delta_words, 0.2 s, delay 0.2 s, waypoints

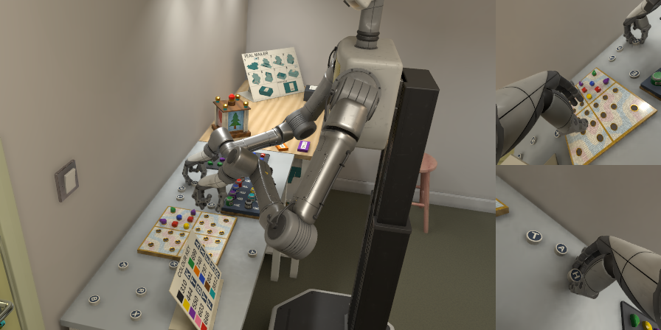R -180 974 1657, 0 100 0, -98 0 18, 26, tips 15 28 134, 25 71 135, 6 69 135, -11 43 71. L -89 849 1288, 0 100 1, 93 1 -36, 37, tips 14 -24 134, 26 -78 135, 7 -78 135, -11 -44 71. Base. Camera 990, 2 47 88, 100 -4 0

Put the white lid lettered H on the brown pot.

R left 1 down 1 near 1 tipaway 0 close 17t502518495i499493498m500493497r500500497 L right 0 tipaway 0t500501500i500500500m500499500r500500500 B500500500
